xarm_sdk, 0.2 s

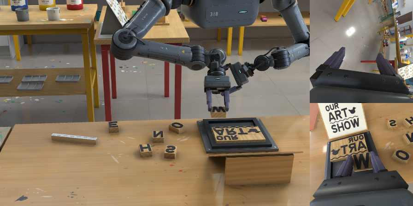R 448 -195 91, 74 -23 -64, -30 -95 0, 53. L 115 -42 41, -32 -81 -49, -70 -15 70, 94. Base. Camera 1776 -815 760, -88 25 -41, 28 96 -1
right.set_servo_cartesian([447.8, -194.8, 90.7, -179.9, -50.6, -17.4])
right.set_gripper_position(476)
left.set_servo_cartesian([114.6, -41.9, 41.5, 125.2, -31.5, -41.7])
left.set_gripper_position(850)
base.move(0.0, 0.0, 0.0)

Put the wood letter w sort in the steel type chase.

right.set_servo_cartesian([462.0, -142.8, 90.7, -180.1, -51.1, -14.8])
right.set_gripper_position(379)
left.set_servo_cartesian([114.5, -41.6, 41.3, 125.1, -31.5, -41.7])
base.move(0.0, 0.1, 0.0)
